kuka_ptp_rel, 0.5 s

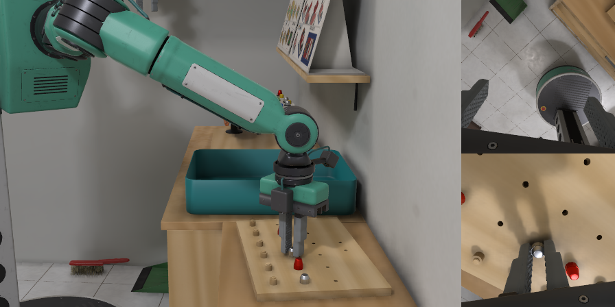R joints 70 107 -102 78 -76 61 -50, 246 -833 31, 1 0 -100, 30 -95 0, 15. L joints 143 53 -125 93 120 -98 33, 552 371 437, 0 0 -100, 0 -100 0, 110. Torso joints 606. Base. Camera -349 -1546 431, 53 81 -24, 84 -55 0

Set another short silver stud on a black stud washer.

R: PTP_REL {A1 -0.20, A2 0.88, A3 2.03, A4 0.69, A5 -0.59, A6 1.78, A7 0.26}
R: GRIP(0.0)
